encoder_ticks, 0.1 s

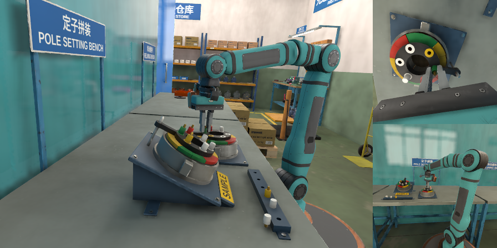R joints -46 -11 113 -1 78 92, 390 342 95, 1 0 -100, 71 70 1, 14. Base. Camera 139 1194 321, 35 -91 -23, -93 -37 6
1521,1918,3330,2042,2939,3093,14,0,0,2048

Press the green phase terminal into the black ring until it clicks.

1521,1920,3339,2043,2932,3092,0,0,0,2048
